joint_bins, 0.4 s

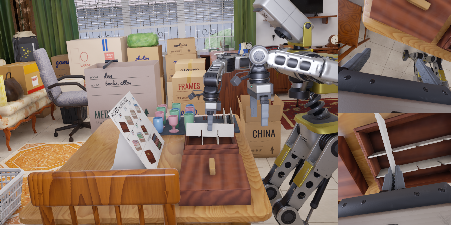R joints 92 -10 -98 59 -88 83 -101, 476 104 883, 7 -1 -100, -17 -98 0, 3. L joints 122 82 -106 97 -84 105 -166, 377 460 1012, 0 0 -100, -3 -100 0, 110. Torso joints 362. Base. Camera 763 1634 1354, -7 -97 -25, -99 9 -6

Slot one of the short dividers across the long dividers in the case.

124 127 125 129 125 124 130 1 128 128 128 128 128 128 128 255 128 128 128 128
